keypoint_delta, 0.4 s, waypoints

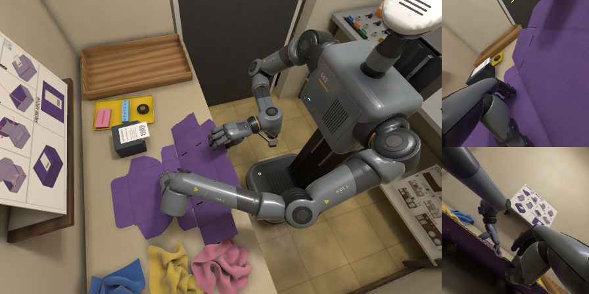R 18 722 403, -64 74 -21, -70 -67 -26, 36, tips 17 21 123, 26 73 124, 6 74 125, -15 73 121. L -142 840 281, -1 100 2, 42 2 -91, 96, tips 17 10 121, 29 -106 123, 6 -108 124, -18 -107 121. Base. Camera 857, 3 87 49, 100 -4 0

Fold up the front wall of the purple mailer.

R522582508512507506503505502t500499500i500500500m500500500r500501500 L504484507506498499506501499t500499501m500500501 B500500499
